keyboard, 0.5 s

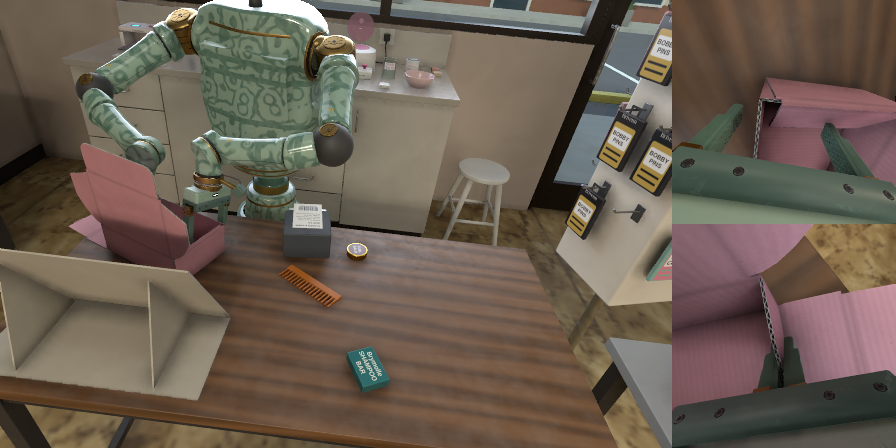R -489 667 857, -23 86 -45, -89 0 46, 2. L -276 632 833, -9 97 -22, -51 -24 -82, 96. Base. Camera 686, 5 57 82, 100 -8 0

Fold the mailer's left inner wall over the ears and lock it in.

R> x2 L> d25 f8 s29 k4 e31 l7 z4
